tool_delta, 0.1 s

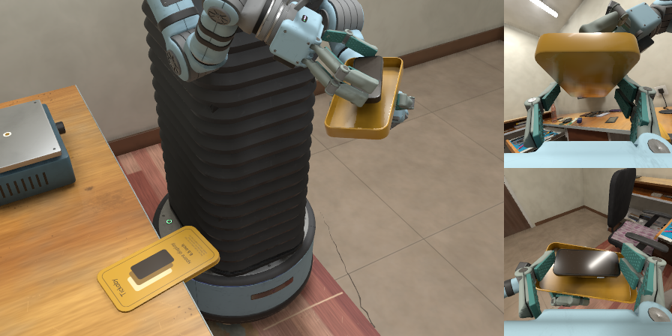R 170 387 692, 89 41 -20, -23 3 -97, 104. L 179 443 704, -38 -58 -72, -92 18 34, 91. Camera 635, 0 64 77, 100 0 0

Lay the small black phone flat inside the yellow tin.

R496499502500500500481 L500500500500500500481
